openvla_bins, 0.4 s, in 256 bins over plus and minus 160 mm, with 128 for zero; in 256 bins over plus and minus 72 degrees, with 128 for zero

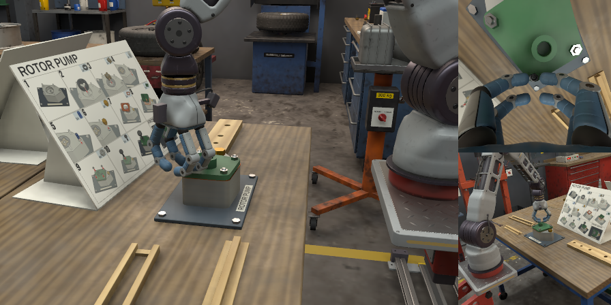R -89 35 851, -2 94 34, 72 25 -65, 14, tips 18 -15 130, 18 16 131, -18 15 131, -18 -15 130. Base. Camera 405, 1 -94 -34

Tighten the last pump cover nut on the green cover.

135 130 125 128 74 108 16 128 131 128 128 125 128 128 125 128 128 131 128 128 128 128
